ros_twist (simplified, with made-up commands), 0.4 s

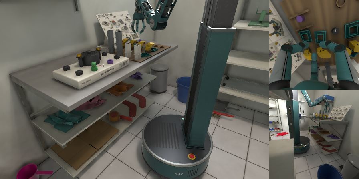R 332 -447 940, 9 -8 -99, -19 98 -9, 37, tips 0 -26 152, 23 13 152, -23 13 152. Base. Camera 204 947 1199, 10 -86 -50, -99 -10 -2

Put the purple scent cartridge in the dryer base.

twist: {linear: {x: -0.032, y: -0.217, z: -0.087}, angular: {x: -0.01, y: 0.04, z: -0.16}}
gripper: {position: 0.036}
thumb: {thumb_x: 0.000, thumb_y: 0.000, thumb_z: 0.000}
index: {index_x: 0.000, index_y: 0.000, index_z: 0.000}
middle: {middle_x: 0.000, middle_y: 0.000, middle_z: 0.000}
cmd_vel: {linear: {x: 0.000, y: 0.000}, angular: {z: 0.000}}
